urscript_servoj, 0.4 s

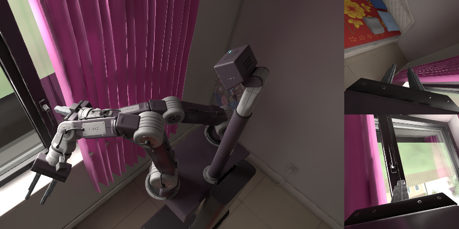R joints -58 57 42 -71 37 80, 560 341 1468, 88 34 -33, -36 93 0, 0. L joints 42 6 103 -52 53 -59, 263 593 1490, -12 74 -67, 71 53 46, 39. Torso joints 969. Camera -238 564 2425, 39 -47 -79, -69 -71 9
servoj([-1.0193, 0.9976, 0.7353, -1.2317, 0.6510, 1.3991]) # right
rq_move(255) # right
servoj([0.7331, 0.1093, 1.7936, -0.9012, 0.9284, -1.0211]) # left
rq_move(166) # left
set_torso([0.969])

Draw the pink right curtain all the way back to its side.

servoj([-0.9931, 0.9014, 0.9042, -1.2996, 0.7636, 1.5484]) # right
servoj([0.6753, 0.1538, 1.9888, -1.3973, 0.7243, -0.6686]) # left
rq_move(167) # left
